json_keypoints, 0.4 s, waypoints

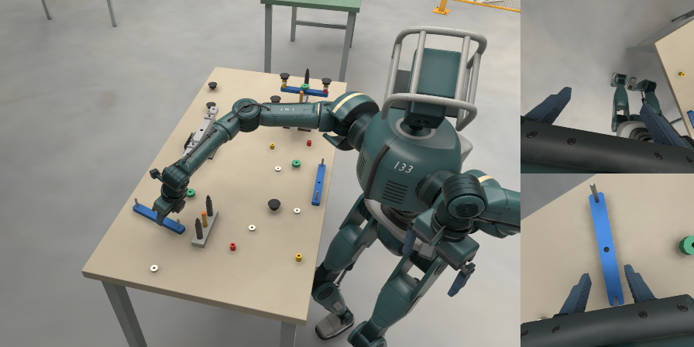R 620 -388 53, 16 -30 -94, -88 -48 0, 54. L 289 300 344, 0 0 -100, 0 -100 0, 110. Base. Camera 858 547 1065, -40 -63 -67, -85 53 1
{"right": {"points": [600.8, -351.6, 166.0, 652.7, -370.6, 53.3, 588.0, -405.7, 53.5]}, "left": {"points": [289.1, 300.0, 463.6, 289.2, 235.0, 343.6, 289.1, 365.0, 343.6]}, "base": [0.0, 0.0, 0.000]}

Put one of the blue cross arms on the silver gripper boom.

{"right": {"points": [601.9, -362.1, 129.4, 653.4, -382.2, 16.8, 588.0, -415.9, 16.9]}, "left": {"points": [289.1, 300.0, 463.6, 289.2, 234.9, 343.7, 289.1, 364.9, 343.6]}, "base": [-0.1, 0.0, 0.000]}
